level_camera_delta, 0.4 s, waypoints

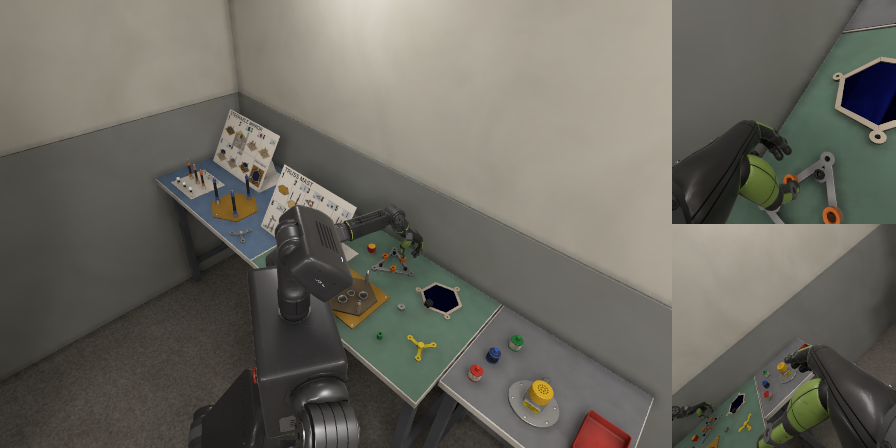R 282 764 214, 0 31 95, 100 0 -1, 96, tips 15 -12 123, 21 106 124, 4 106 125, -13 107 122, -28 104 102. L 337 1074 1157, -8 100 -4, -95 -9 -31, 36, tips 15 -21 124, 24 -72 126, 7 -72 125, -10 -40 66, -22 -39 59. Base. Camera 1141, 3 63 78, 100 -4 0

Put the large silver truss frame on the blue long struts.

R500500500t500500500i500500500r500500500 L488526519501496499499t500500500r500500500l500500500 B500500500
